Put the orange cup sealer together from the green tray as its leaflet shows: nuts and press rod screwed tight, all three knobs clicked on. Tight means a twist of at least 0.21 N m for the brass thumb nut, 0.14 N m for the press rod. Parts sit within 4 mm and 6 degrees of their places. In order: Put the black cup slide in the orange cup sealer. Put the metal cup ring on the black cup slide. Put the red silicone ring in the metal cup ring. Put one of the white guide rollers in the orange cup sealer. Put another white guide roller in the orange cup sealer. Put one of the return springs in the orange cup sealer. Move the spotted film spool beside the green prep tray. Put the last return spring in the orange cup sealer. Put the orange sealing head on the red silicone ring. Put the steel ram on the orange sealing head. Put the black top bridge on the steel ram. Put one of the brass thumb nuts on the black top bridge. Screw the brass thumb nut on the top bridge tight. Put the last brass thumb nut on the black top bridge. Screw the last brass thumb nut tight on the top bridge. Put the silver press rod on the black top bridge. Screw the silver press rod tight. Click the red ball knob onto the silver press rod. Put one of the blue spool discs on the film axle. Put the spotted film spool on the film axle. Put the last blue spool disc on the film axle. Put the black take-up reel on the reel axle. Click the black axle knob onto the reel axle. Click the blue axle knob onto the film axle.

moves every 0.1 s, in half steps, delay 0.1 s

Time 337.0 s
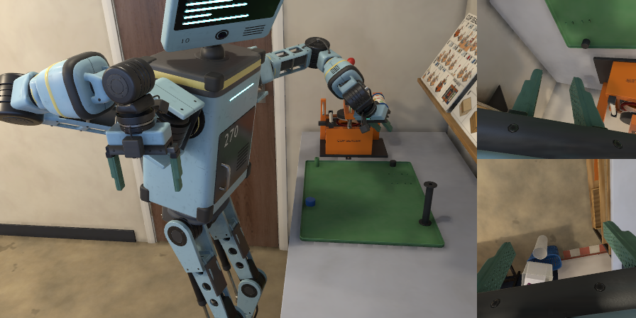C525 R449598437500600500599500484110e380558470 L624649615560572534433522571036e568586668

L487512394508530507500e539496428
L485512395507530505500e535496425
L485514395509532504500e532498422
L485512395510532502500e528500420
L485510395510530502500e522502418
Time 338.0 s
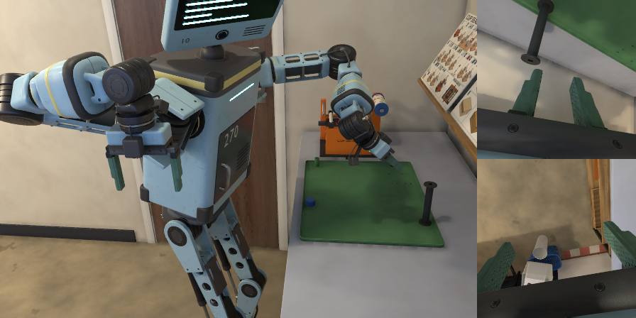C525 R449598436500600500599500484110e380558470 L617657557569571510483503598036e583586624

L530542462504512500500
L528534485
L522522500
L511512503
L504504503500502500500
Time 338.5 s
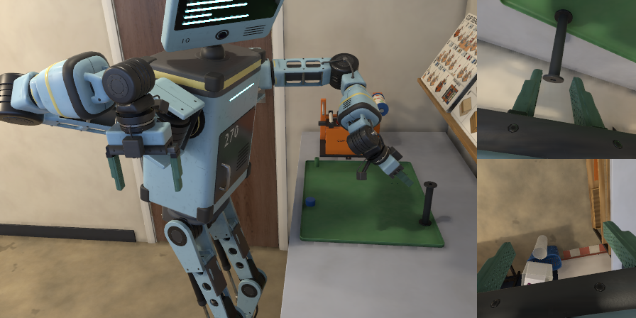C525 R449598437500600500599500484110e380558470 L623665550570571507490500600036e583592615

hold
hold
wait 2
L500498500
hold
hold
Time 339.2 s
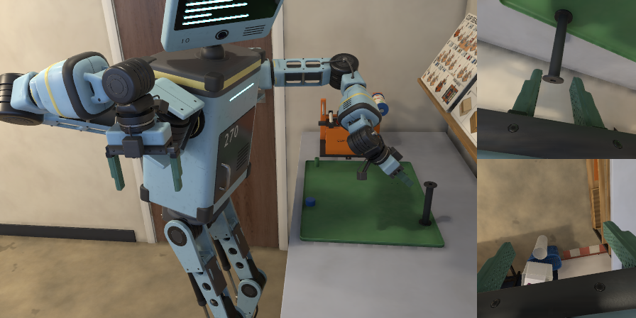C525 R449598437500600500599500484110e380558470 L623665550570571506491500600036e583592615

hold
L510512502
L524526503e499512494
L539544506500498500500e499522489
L551554507e497532486
L556560507e496540484
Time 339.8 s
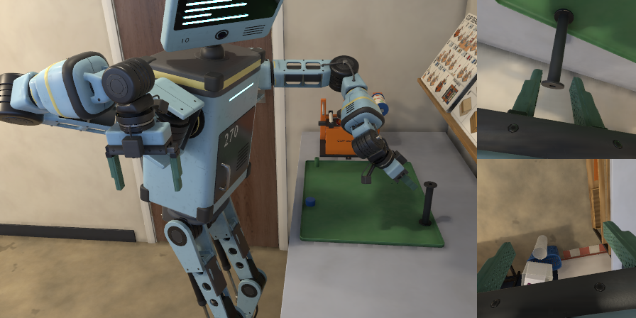C525 R449598437500600500599500484110e380558470 L628670550570571507490500600036e583595614

L556554504e495538482
L550552505e494538480
L543544504e492534481
L533532503497500499500e493526486
L521522500e495518491
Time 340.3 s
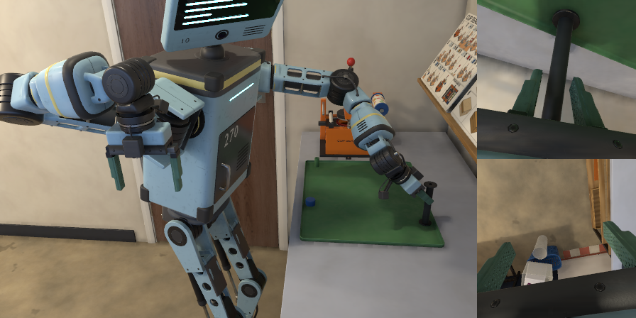C525 R449598437500600500599500484110e380558470 L643685552570571508490499599036e581605609

L509512500
hold
hold
L500498500500500500474
hold
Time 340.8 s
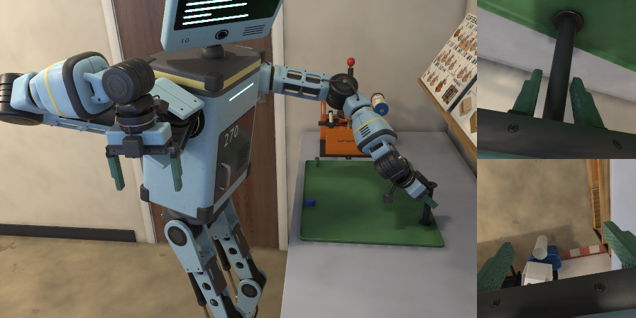C525 R449598437500600500599500484110e380558470 L645688552570571507490500599036e580607608

hold
hold
hold
hold
L500482500
L501462502
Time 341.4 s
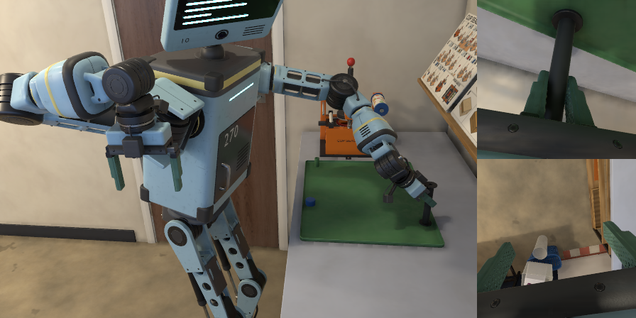C525 R449598437500600500599500484110e380558470 L645687552570571507490500599020e580607608

L500442513508504503500
L498432526517510507500e510444528
L496440545523512510500e508442537
L494458562528516515500e504452543
L493472572529518516500e503460548
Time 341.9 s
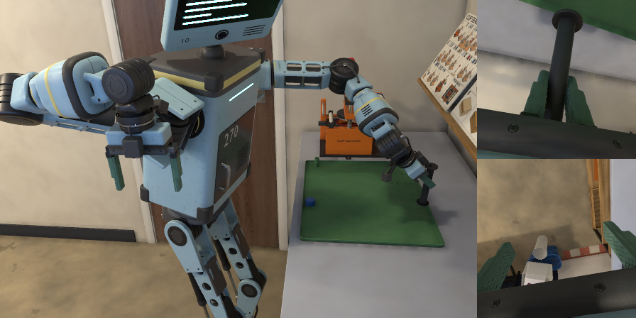C525 R449598436500600500599500484110e380558470 L645672559567573511498487599020e583596615

L491474573529518516500e500462547
L485480575529518516500e497474551
L480478574528518515500e495486559
L476482574529518516500e492486558
L473484573527518517500
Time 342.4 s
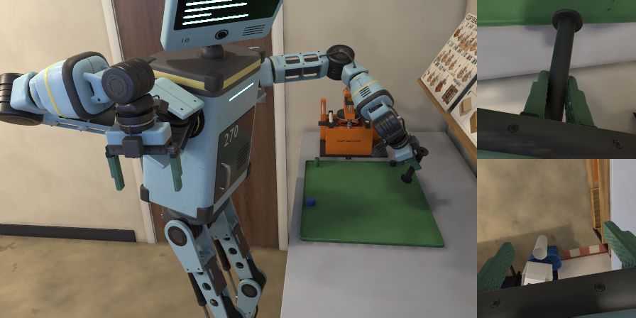C525 R449598436500600500599500484110e380558470 L641666580559578521519462590020e582588630

L469484570527518517500
L466488568525518518500e486494555
L464490569526518520500e484498556
L462490570526520520500e484494551
L458490567525520521500e481500553
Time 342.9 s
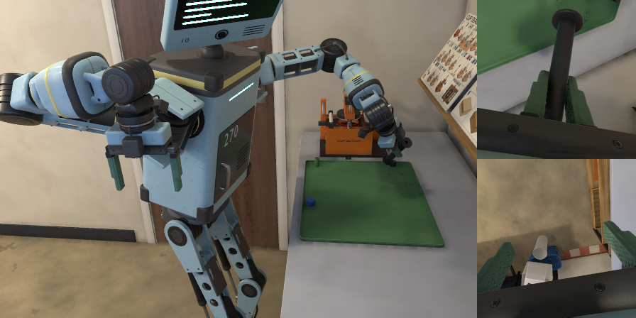C525 R449598437500600500599500484110e380558470 L632662599550581531542446573020e579584645

L455492564525518521500e480504551
L454494563524518519500
L452496564523520522500e478504548
L451494562523520522500e474510550
L451496562523520522500
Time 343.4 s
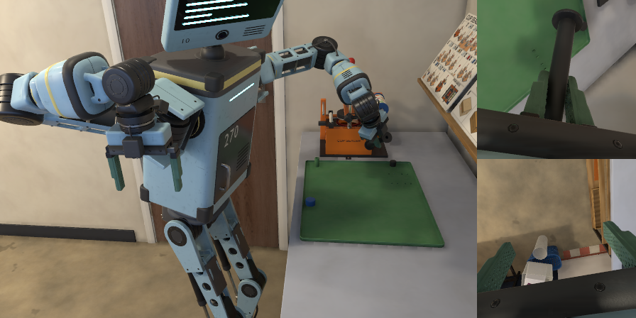C525 R449598436500600500599500484110e381558470 L618661619540582542567443547020e572585662

L450496560521520523500
L447498557522518525500
L444500557522518525500
L444500557520518526500e468514542
L444500557518518526500
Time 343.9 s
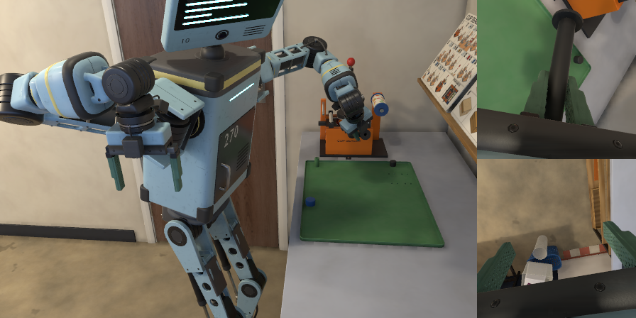C525 R449598436500600500599500484110e380558470 L603660635530580551586454522020e563587674

L444500557518520526500
L443500555518520526500
L442502553518518526500
L441502551517518527500
L442502553517518527500
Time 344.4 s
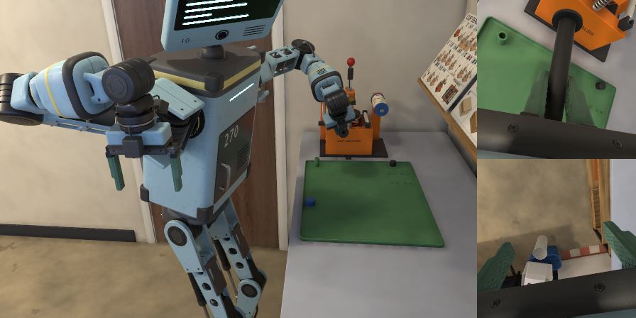C525 R449598437500600500599500484110e380558470 L589660648522578559596472501020e555590683

L447502557517518527500
L454502563515516528500
L469502570512512523500
L483502575508510516500e432516538
L497500563e445506529
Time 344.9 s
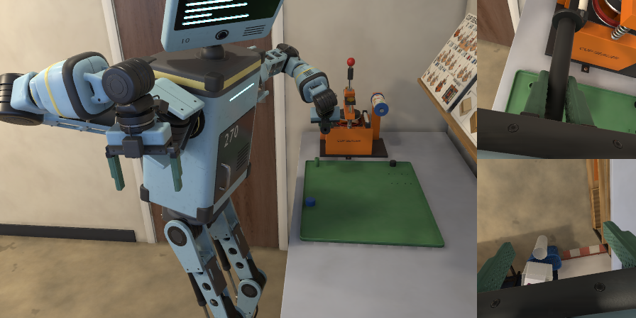C525 R449598437500600500599500484110e380558470 L578661666513573567599497484020e540595693

L502498542
L503500519
hold
hold
L500500500501500502500
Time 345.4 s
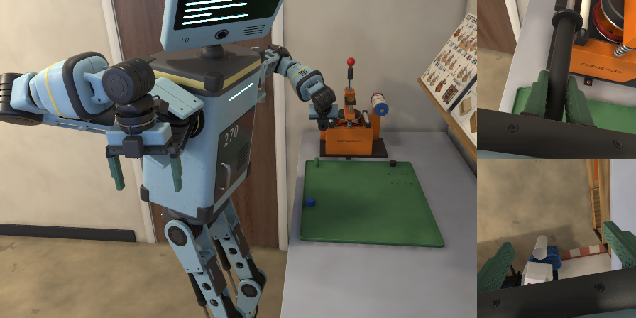C525 R449598436500600500599500484110e380558470 L578661674513573567599499483020e531595698

hold
hold
L501498502501500497500
L502498504
L503500505
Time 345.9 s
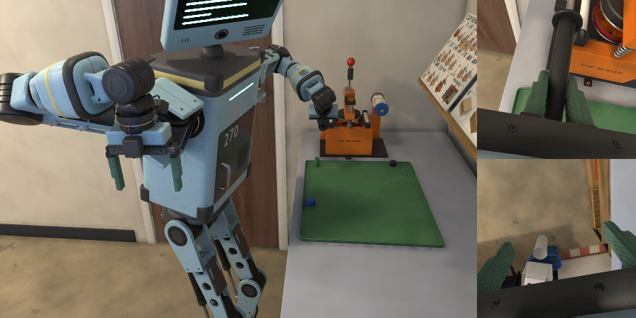C525 R449598437500600500599500484110e380558470 L578661674513572568599499483020e531595698

L501500506
L500500509
L500500509
L502500508
L502500508
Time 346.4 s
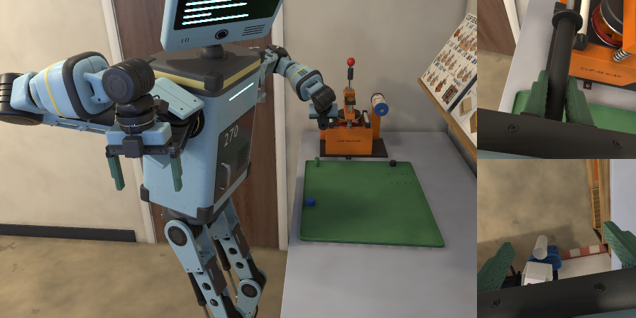C525 R449598437500600500599500484110e380558470 L578661676513572568599498483020e529596698

L502500508
L502500508
hold
hold
L500498500
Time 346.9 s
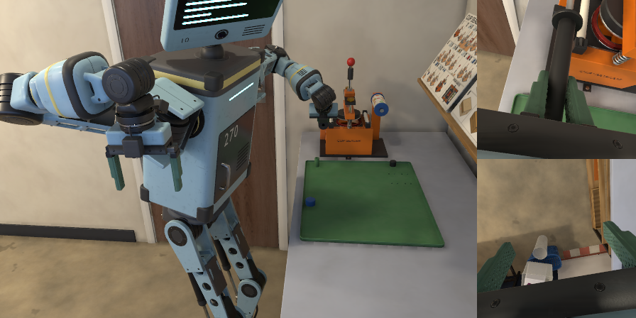C525 R449598437500600500599500484110e380558470 L579661678513572568599499483020e528596699

hold
L501500502
L503500514
L504500529
L507500548
L511500564
L512498575
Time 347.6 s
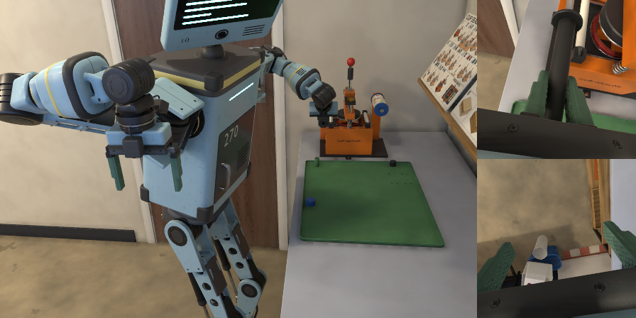C525 R449598437500600500599500484110e380558470 L580661686513573568599499483020e521596701

L513498577
L515498580e459504508
L514498578e463506506
L513496572
L510496562
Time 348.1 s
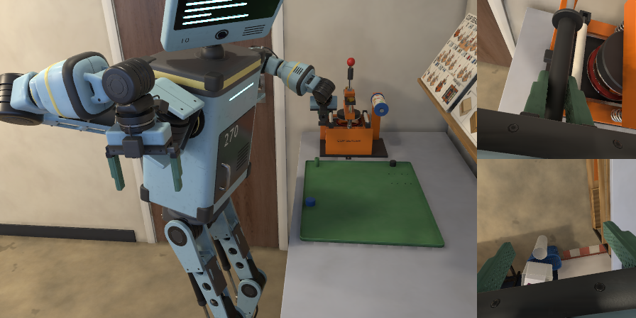C525 R449598437500600500599500484110e380558470 L584661707513572568599499483020e512596703

L507494544
L504494525
L501494511
hold
L500494500
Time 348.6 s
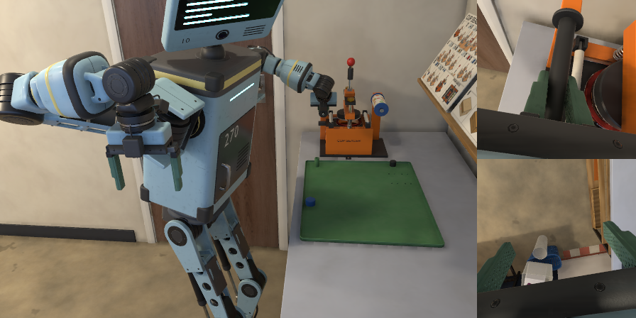C525 R449598437500600500599500484110e380558470 L585661716513572568599499483020e510595703

hold
L500498500498500501512
L500498500500500500500
L499500494
L497492486
L497480477
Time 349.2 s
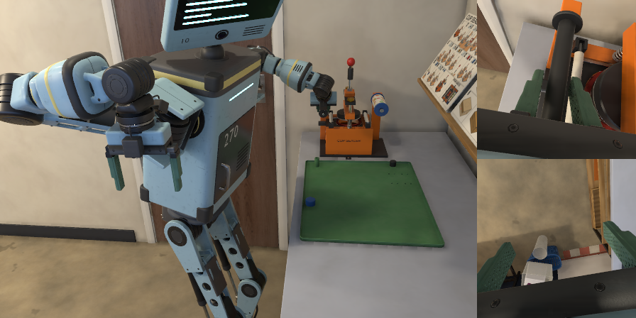C525 R449598437500600500599500484110e380558470 L585661716513572568599498483032e510595703

L494466467e494506501
L492458459500500500507
L494448449
L497446438501502502500
L511450426500504500500
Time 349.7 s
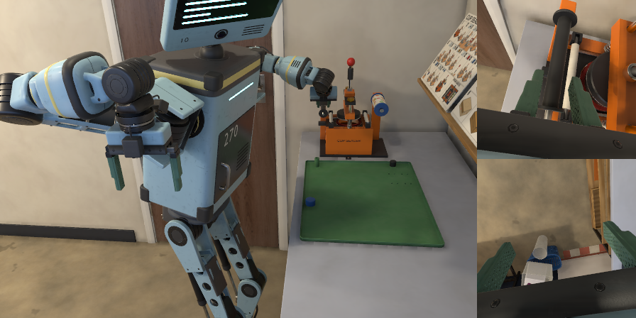C525 R449598437500600500599500484110e380558470 L583649704513572568598498483032e510595703

L527460423500506500500
L547486426501506502500
L560512430501506502500
L570528431500506500500
L573534432500506500500
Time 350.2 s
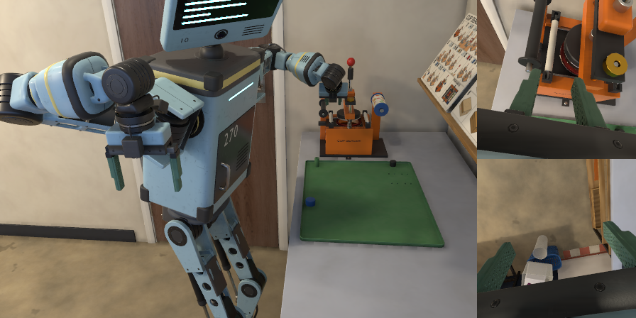C525 R449598437500600500599500484110e380558470 L592644686516572568597499478039e527594699

L571538433500508500500
L570540436500508500500
L570546436500508500500e583500443
L568548437500508500500
L567550438500508500500
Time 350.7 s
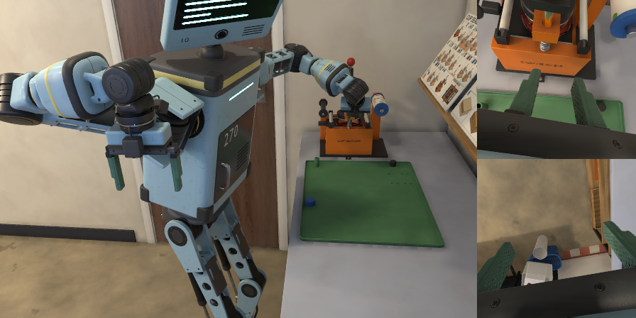C525 R449598437500600500599500484110e380558470 L612655668520572567596500472039e552593685

L565554439500508500500
L565558439500508500500
L564560441499508498500
L562564445499508498500
L560568455500508500500e542532421
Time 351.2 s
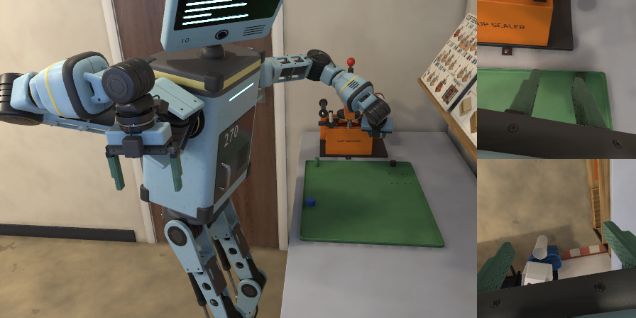C525 R449598437500600500599500484110e380558470 L630670651524571566594500465039e569599666

L558576481502508499500
L554578508502506499500
L541572530500506500500
L529558539
L519540535499504498500
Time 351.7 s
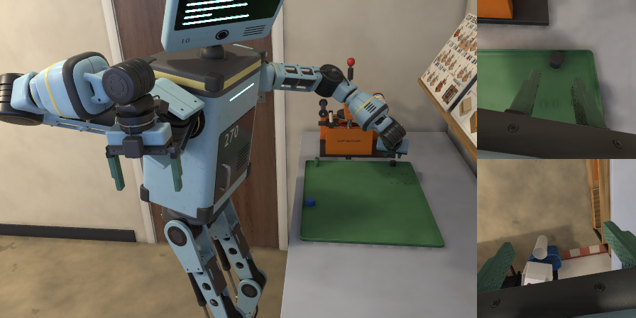C525 R449598436500600500599500484110e380558470 L645691647528571565592501460039e576610648

L511522521
L504510512
L500502504500502500500
hold
L501500502
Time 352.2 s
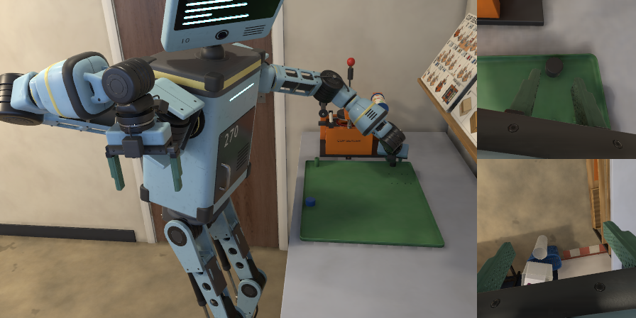C525 R449598436500600500599500484110e380558470 L647697653530571564591500458039e575614647

hold
hold
hold
hold
hold
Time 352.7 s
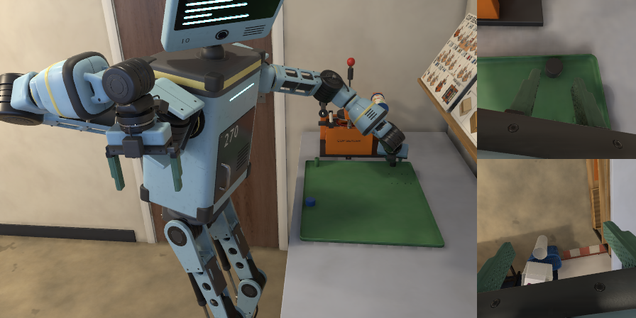C525 R449598437500600500599500484110e380558470 L647697653530571564591500458039e575614647

L501510511500498500500
L505520522
L509528529
L512530532
L509526525
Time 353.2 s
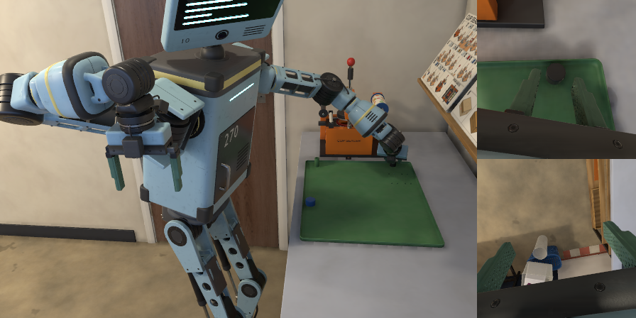C525 R449598437500600500599500484110e380558470 L648700657529571564591500459039e575617646

L507518517
hold
L501502502
hold
L500500500500498500474
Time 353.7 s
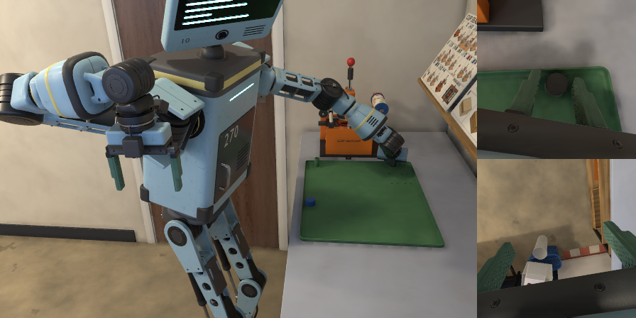C525 R449598437500600500599500484110e380558470 L650704661529571564591500459039e574620644

hold
L500500500500500500500
hold
hold
hold
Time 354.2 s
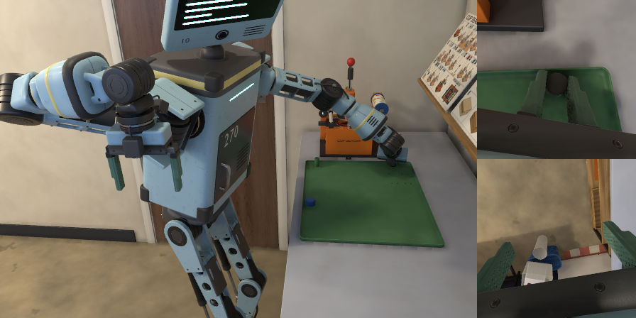C525 R449598436500600500599500484110e380558470 L650705661529571565591500459024e574620644

hold
hold
hold
hold
L500484500
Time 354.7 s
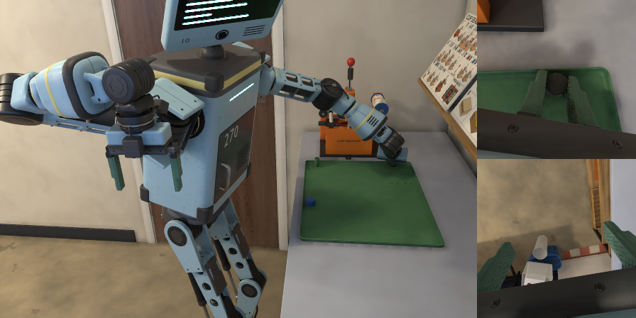C525 R449598437500600500599500484110e380558470 L650704661529571565591500459024e574620644

L500466500499498498500
L492452502496490493500
L482448505494482489500e496456540
L478454505493476483500e495462539
L476468506492472480500e493474533
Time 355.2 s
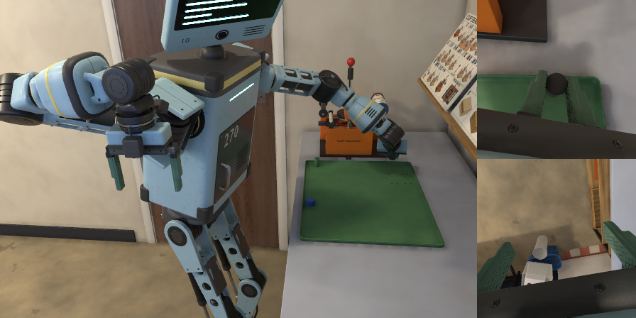C525 R449598437500600500599500484110e380558470 L648695661528571565594494466024e574613651

L474478507492470480500
L474476507492470480500
L472482508492472480500
L472484508492472480500
L471484506493470479500
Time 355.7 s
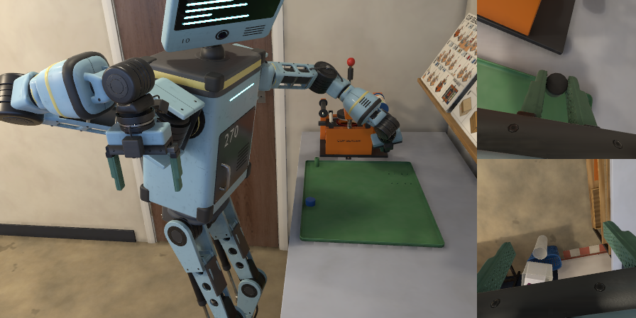C525 R449598437500600500599500484110e380558470 L641688663524571566596474493024e571608660

L471484506493470479500
L471486506493470479500
L471488509493470479500
L470488507493472479500
L470488507494472480500
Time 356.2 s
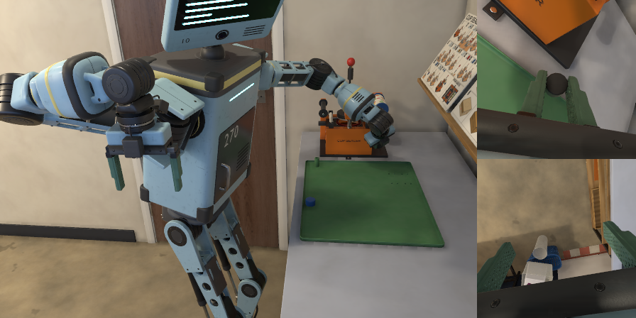C525 R449598437500600500599500484110e380558470 L633684665520571567587455522024e568606666

L470488507494470480500
L471488506493470479500
L470488507495470478500
L470486507495472478500
L471486509495472478500
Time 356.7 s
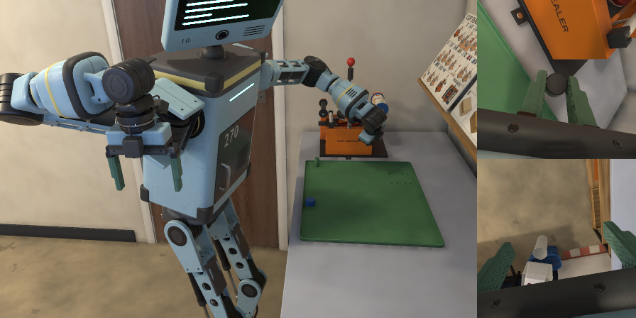C525 R449598437500600500599500484110e380558470 L625680667516572568566441546024e564605672

L471488509496470480500
L471488506498470479500
L470488507497470477500
L470488507495472478500e488488515
L470486507498472479500
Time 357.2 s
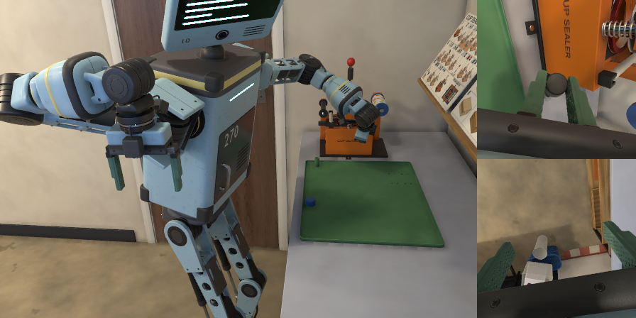C525 R449598436500600500599500484110e380558470 L617677669513571569537432563024e559603678

L471486506498470479500
L470488507498470479500
L470488507497472477500
L470488507497472477500
L470486507500470478500
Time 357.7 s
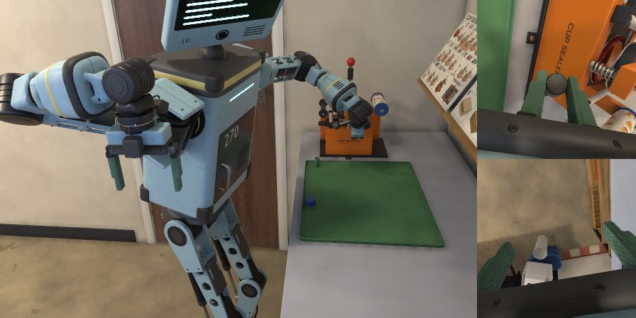C525 R449598437500600500599500484110e380558470 L608673671509571570500430572024e554601683

L471486506500470478500
L471488506500472478500
L470488507500472478500
L471486509500472478500
L471486509500470478500
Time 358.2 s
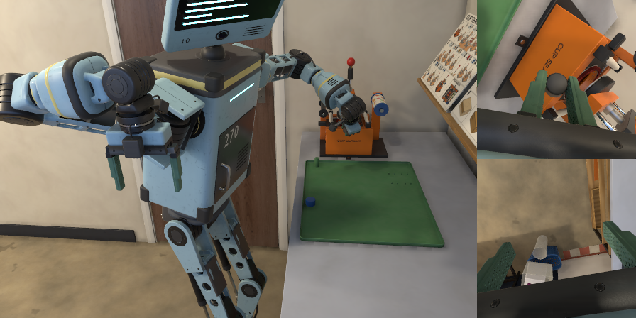C525 R449598437500600500599500484110e380558470 L600670672505570571469434568024e551600686

L470488507500470478500
L471488506500472478500
L470486507501472477500
L471486509501472477500
L472488510501472477500
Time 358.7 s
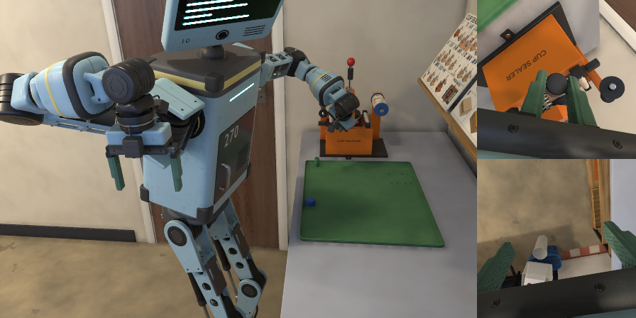C525 R449598437500600500599500484110e380558470 L592666674501570571438445555024e546598689

L472488510501472477500
L473488512502472478500
L472488515502470478500
L473488521503470476500
L474486527504474478500
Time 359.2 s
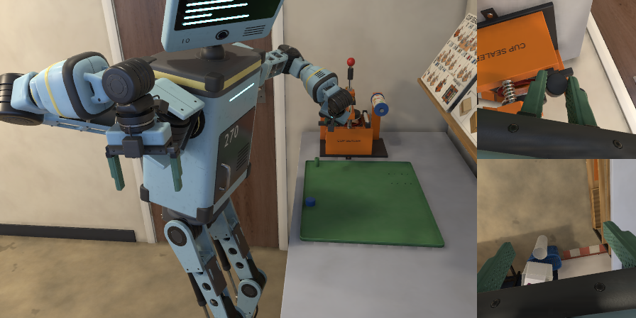C525 R449598437500600500599500484110e380558470 L585663678497569572415461534024e541595693

L480488540503478480500
L488492549501482486500
L496496548501490493500
L502498535
L503500519
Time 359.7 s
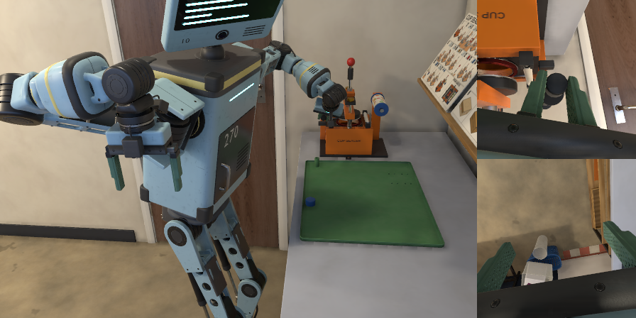C525 R449598437500600500599500484110e380558470 L580660689494569573405474516024e532592697

L501500506
hold
hold
hold
hold
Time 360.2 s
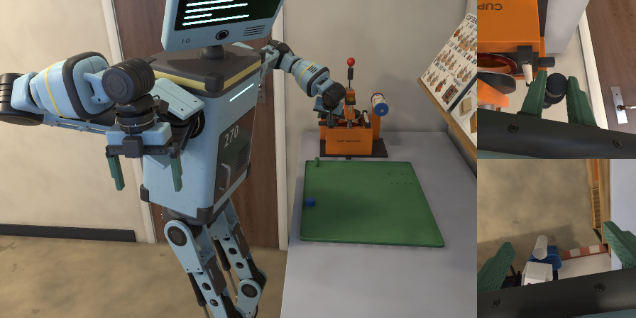C525 R449598437500600500599500484110e380558470 L580660691494568573405474517024e531591698

hold
hold
hold
hold
hold
